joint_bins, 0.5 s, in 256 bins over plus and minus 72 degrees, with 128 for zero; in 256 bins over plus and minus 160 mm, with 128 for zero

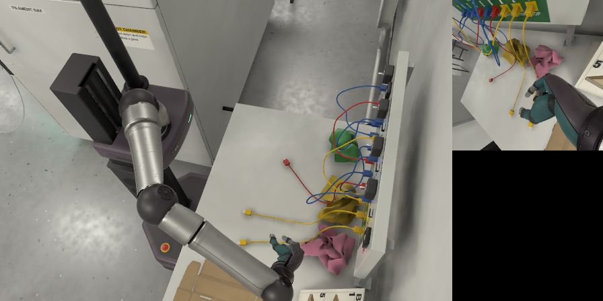R joints 55 82 50 48 -16 86 -14, 529 -205 173, -62 63 -47, 75 29 -60, 15, tips 15 26 125, 15 68 125, 6 44 74, -10 40 66, -21 39 59. Torso joints 805. Base. Camera 635 -531 1276, -27 45 -85, 94 30 -14

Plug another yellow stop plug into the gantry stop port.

129 135 138 132 115 135 74 40 128 128 128 128 128 128 128 128 128 128 128 128 128 128 128 129 128 128 128
